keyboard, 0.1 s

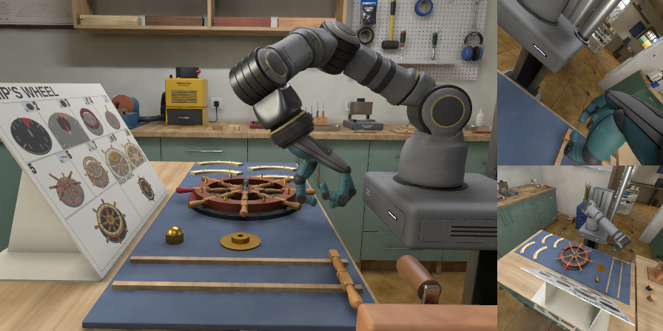R 113 181 534, -3 100 2, 99 3 -15, 8, tips 15 25 90, 15 54 91, 5 36 62. Base. Camera 268, 0 21 98, 100 -1 0

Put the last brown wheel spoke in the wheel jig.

> d3 f10 s14 q1
